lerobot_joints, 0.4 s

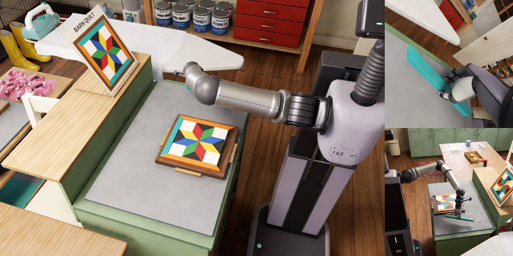R joints 135 71 -107 89 -142 43 -112, -222 -529 925, 1 -1 -100, -91 41 -2, 16, tips 13 24 104, 20 53 105, 6 53 105, -8 35 48. Torso joints 798. Base. Camera 863 -273 1846, -67 -19 -71, -27 96 0
{"j1.pos": 134.9, "j2.pos": 71.1, "j3.pos": -107.1, "j4.pos": 89.4, "j5.pos": -141.7, "j6.pos": 43.5, "j7.pos": -112.5, "grip.pos": 20, "thumb_x.pos": 12.7, "thumb_y.pos": 24.1, "thumb_z.pos": 104.1, "index_x.pos": 20.4, "index_y.pos": 52.8, "index_z.pos": 105.3, "middle_x.pos": 5.6, "middle_y.pos": 53.2, "middle_z.pos": 105.0, "ring_x.pos": -8.3, "ring_y.pos": 35.0, "ring_z.pos": 48.1, "t1.pos": 798.2, "forward.pos": 0.0, "left.pos": 0.0, "turn_left.pos": 0.0}

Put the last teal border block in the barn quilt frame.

{"j1.pos": 125.6, "j2.pos": 59.2, "j3.pos": -94.5, "j4.pos": 102.6, "j5.pos": -144.5, "j6.pos": 53.8, "j7.pos": -89.4, "grip.pos": 2, "thumb_x.pos": 13.6, "thumb_y.pos": 39.0, "thumb_z.pos": 100.2, "index_x.pos": 18.7, "index_y.pos": 45.8, "index_z.pos": 103.3, "middle_x.pos": 5.1, "middle_y.pos": 45.5, "middle_z.pos": 102.0, "ring_x.pos": -8.3, "ring_y.pos": 36.1, "ring_z.pos": 46.8, "t1.pos": 798.1, "forward.pos": 0.0, "left.pos": -0.1, "turn_left.pos": 0.0}
